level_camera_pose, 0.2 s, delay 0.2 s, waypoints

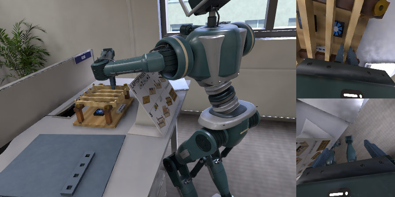R 208 396 1287, 0 100 0, 82 0 57, 110. L -258 481 1225, -1 100 0, 24 0 97, 13. Base. Camera 605, -4 43 90, 100 9 0
R552599572500600500582500557110 L435620556499600500524500597013 B500500500

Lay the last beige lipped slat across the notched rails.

L435620557501600500525500597007 B501500499
